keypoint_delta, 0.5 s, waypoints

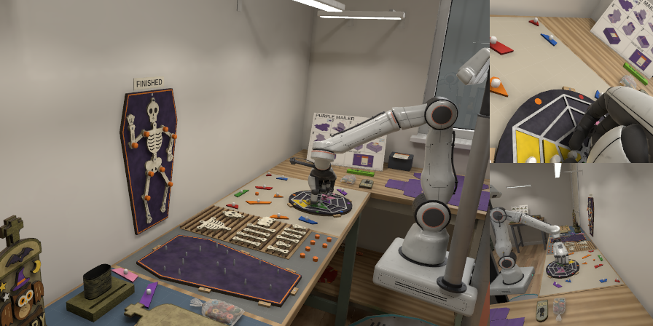R 322 632 1627, -1 100 0, 25 0 97, 4, tips 24 49 153, 26 85 155, 9 64 89, -14 61 79, -31 60 72. Base. Camera 641, 1 28 96, 100 -5 0

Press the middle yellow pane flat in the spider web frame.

R499486500500499495502499504t500500501i499500501m500498512r500497510l501497509 B500500500
